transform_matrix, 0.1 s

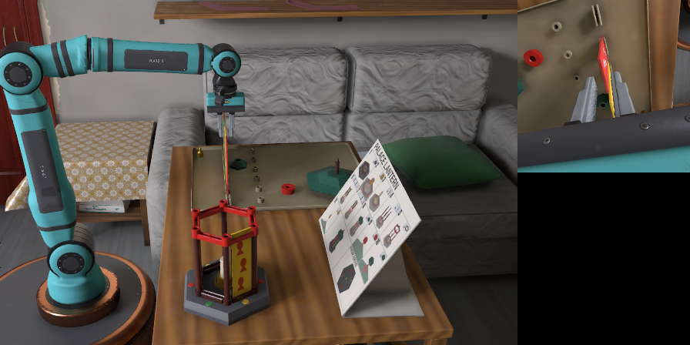R 512 214 213, 0 0 -100, -96 -29 0, 20. Base. Camera 944 -1379 931, -18 87 -46, 98 21 0
matrix: 0.290 -0.957 0.002 0.512 -0.957 -0.290 -0.001 0.214 0.001 -0.002 -1.000 0.213; gripper: 0.020
base: 0.000 0.000 0.000

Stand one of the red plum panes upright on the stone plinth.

matrix: 0.290 -0.957 0.002 0.512 -0.957 -0.290 -0.001 0.214 0.002 -0.002 -1.000 0.198
